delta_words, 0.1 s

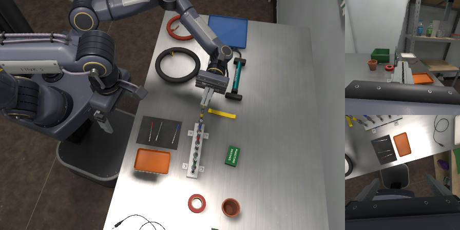R -151 602 337, 0 100 0, -37 0 -93, 110. L 102 751 445, -35 0 -94, -94 0 35, 2. Camera 939, -1 88 47, 100 1 0

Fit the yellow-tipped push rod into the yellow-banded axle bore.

R right 0 L down 7 tipaway 0 close 2
